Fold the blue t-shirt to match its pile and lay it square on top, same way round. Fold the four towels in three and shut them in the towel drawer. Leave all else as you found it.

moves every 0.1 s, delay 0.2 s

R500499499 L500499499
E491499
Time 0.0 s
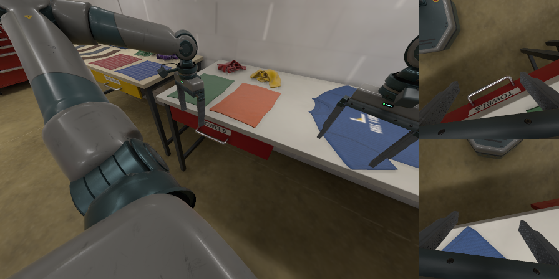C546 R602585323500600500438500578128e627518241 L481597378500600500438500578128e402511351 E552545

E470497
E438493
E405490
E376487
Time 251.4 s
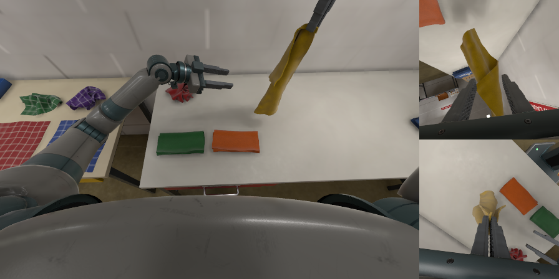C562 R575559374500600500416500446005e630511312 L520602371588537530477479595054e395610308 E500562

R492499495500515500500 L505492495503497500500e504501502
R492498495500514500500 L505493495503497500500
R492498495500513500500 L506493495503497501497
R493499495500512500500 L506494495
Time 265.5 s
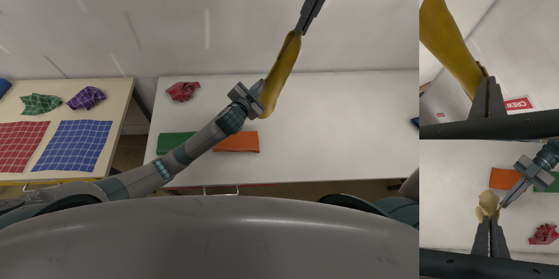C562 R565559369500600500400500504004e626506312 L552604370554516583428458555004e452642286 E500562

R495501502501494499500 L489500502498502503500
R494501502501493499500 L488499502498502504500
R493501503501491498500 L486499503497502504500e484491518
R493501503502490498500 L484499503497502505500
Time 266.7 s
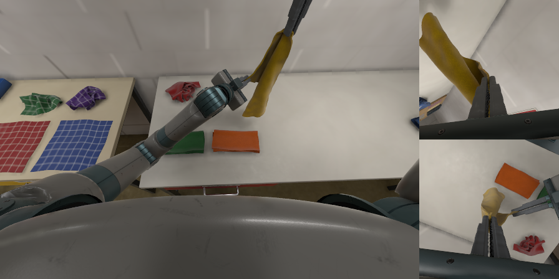C562 R560562374505600507405507469004e622506316 L537604374555534576440454565004e437633300 E500562

R490503506503482497500 L471493505495504509500
R489503506503482498500 L471491505495503509500
R489503507503483498500 L472491506494503509500
R489504507502483497500 L472490506494503508500
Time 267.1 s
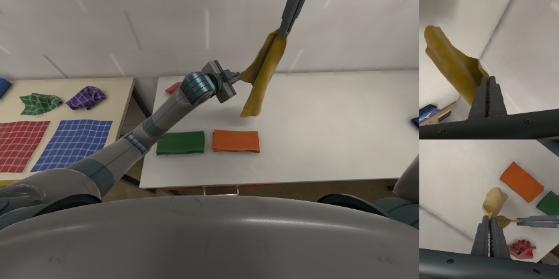C562 R557563376507599511414511450004e620507318 L528602376555544571447452570004e429626307 E500562

R489504507503483497500 L472490506494504508500
R489504506503482497500 L471489506495504508500
R489503506503482497500 L472487506495504509500
R490503506503482497500e493502506 L473486505495504509500
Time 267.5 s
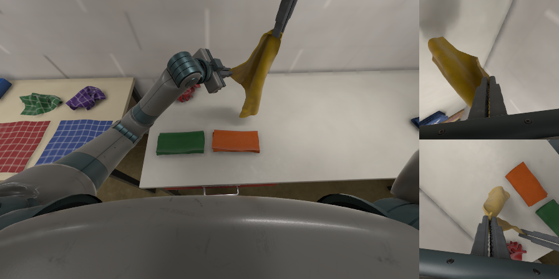C562 R553565379507599515426515435004e618509320 L519599378553554566455452575004e422618313 E500562

R490504506503483497500e493501505 L474485505494503509500
R490504506503483497500 L475486505494503509500
R489504506503483497500 L476485506494503508500
R489503506502482498500 L476484506495504508500
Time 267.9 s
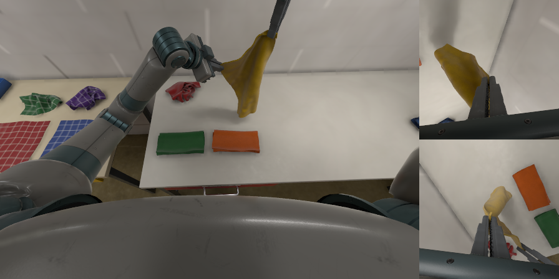C562 R550567381507598520441520422004e617509321 L510595381549563560463453580004e416609319 E500562

R490503507503482498500 L477484506495504508500
R490503507503483497500 L478484505495504509500
R490503506503483497500 L480484505495503509500
R490503506503484497500 L481484505495503508500
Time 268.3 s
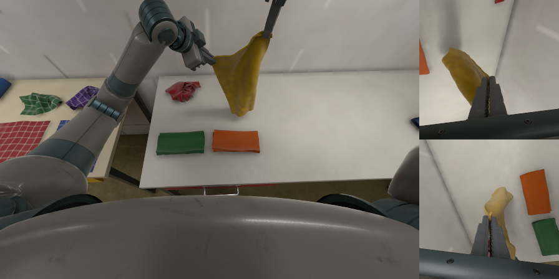C562 R547568384505597524459523412004e615510323 L502590383546571554471455584004e412599324 E500562

R491503505502484498500 L482485505495503508500
R491503505502485498500 L484485505495503507500e492470510
R492503505502486498500 L486486504496503507500e488464510
R492502505503486498500 L487487504496503507500e488464509
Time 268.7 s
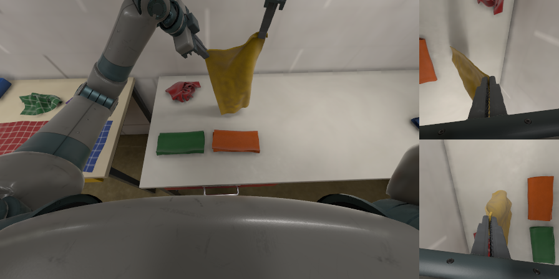C562 R544570386503596527477527406004e614512324 L496585385540578548478458588004e410590328 E500562

R492502504503487498500 L488488503496502506500e489468507
R493502503502488498500 L489489503496502505500e492471506
R493502503502489498500 L490490503497502505500e494473505
R493503504501491498500 L490490503497502506500e496474505
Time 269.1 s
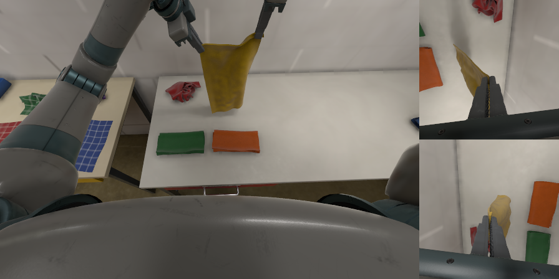C562 R541571388501595530492530405004e614513325 L491581386536583542484461591004e406578331 E500562

R493502504501494499500 L490490504497502506500e497473505
R493503504 L490490503496503506500e499474505
R494502504501498500500 L490490504496503506500e498474504
R494502504 L492490503497503505500e498476503
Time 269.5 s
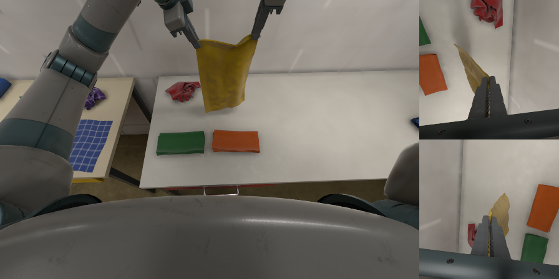C562 R539572390500595531502531405004e612514326 L488578388531587538489464592004e404569333 E500562

R494501503 L493491503497502505500e499475503
R495501502 L494492501498502504500e499480502
R495501502 L494493502498501503500e500481502
L495494501498501503500e500487501
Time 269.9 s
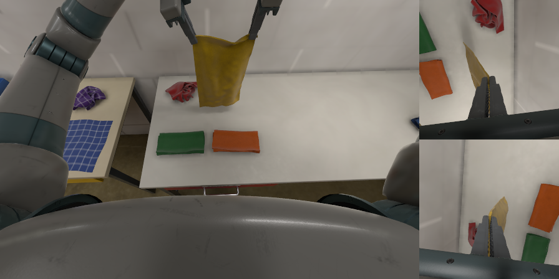C562 R537573392499595531503532405004e611515327 L485576389527590533494467594004e403560334 E500562

R497500501 L496496501e503490502
R498500500 L498497500499501502500
R498500500 L499498499
hold
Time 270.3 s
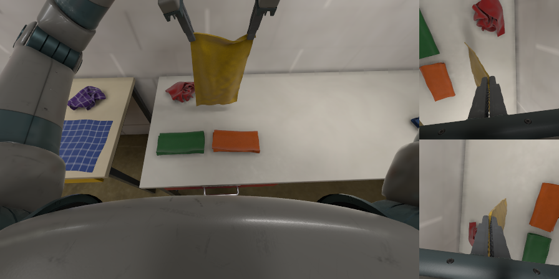C562 R536574392499595532503532405004e610515328 L484574390524592531496469595004e403555334 E500562

hold
hold
hold
hold
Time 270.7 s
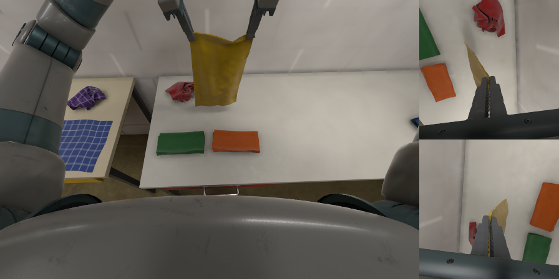C562 R535574393499595532503532405004e609515328 L484574390523592531497469595004e403554334 E500562

R501499498 L500498499
hold
hold
hold
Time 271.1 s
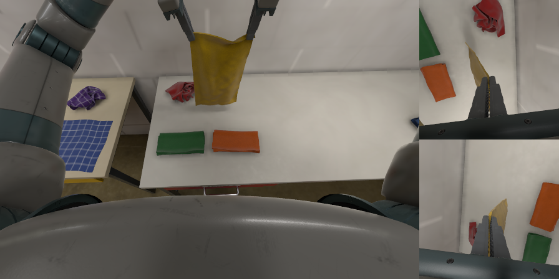C562 R535574393499595532503532405004e609515328 L484574390523592531496469595004e403554334 E500562

R500499499
hold
hold
hold
hold
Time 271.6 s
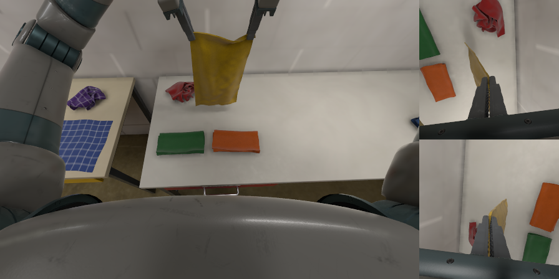C562 R536574393499595532503532405004e609515328 L484574390523592531496469595004e403554334 E500562

B500498500
B500491500
B499482501
R504499499500500500500 B499472501
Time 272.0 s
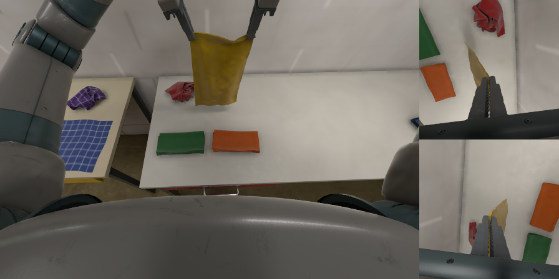C562 R536574393499595532503532405004e610516328 L484574390524592531496469595004e404554334 E500562

R506499498 B499463501
B499454501
B499447502
B498441502
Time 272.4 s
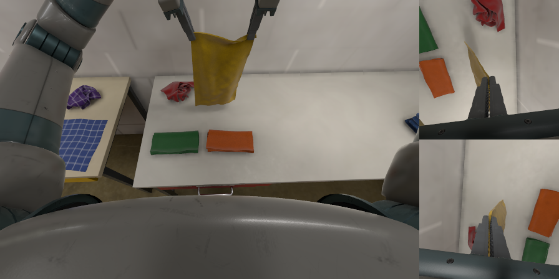C562 R536574393500595532503532405004e611515328 L485574390524592531496469595004e405554335 E500562

B498437502
B498433502
B499431503
B498430503
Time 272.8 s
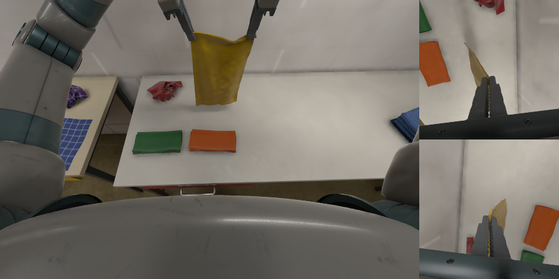C562 R536574393500595531503531405004e610515328 L484574390524592531496469595004e404554334 E500562

B498431502
B498433502
B498437502
B498442502
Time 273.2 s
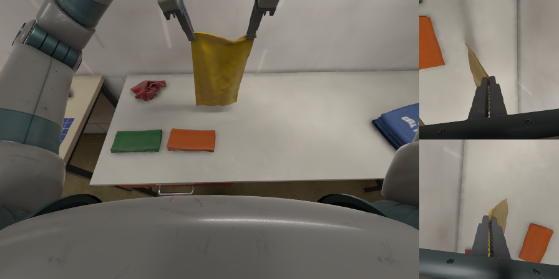C562 R536574393499595531503531405004e609515328 L484574390523592531497469595004e403554334 E500562

B499448502
B499455501
B499463501
B499472501
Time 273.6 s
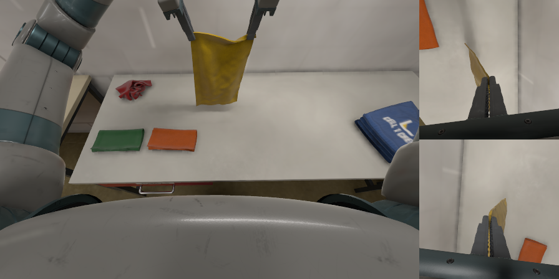C562 R535574393499595532503532405004e608515328 L484574390523592531497469595004e402554335 E500562

B500482501
B500492500
hold
hold
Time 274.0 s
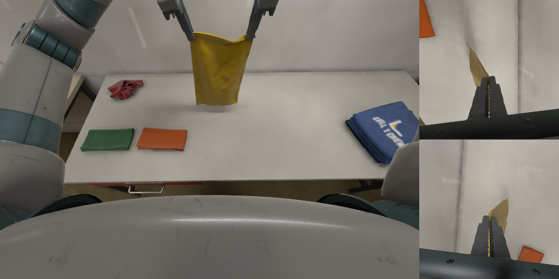C562 R535574393499595531503531405004e607515328 L483574390523592531497469595004e401554334 E500562

hold
hold
hold
hold
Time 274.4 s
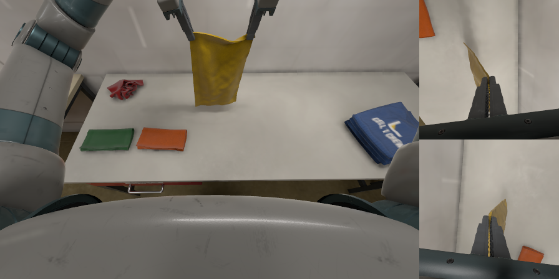C562 R536574393500595531503531405004e610515328 L484574390524592531496469595004e404554334 E500562

hold
hold
hold
hold
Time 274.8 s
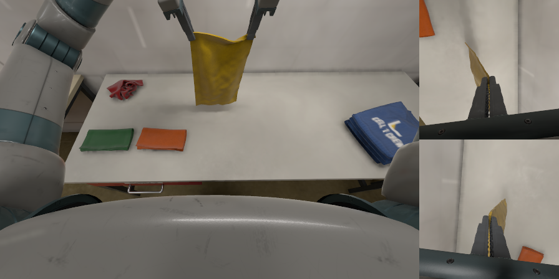C562 R536574393499595531503532405004e609515328 L484574390523592531497469595004e403554334 E500562

hold
hold
hold
hold
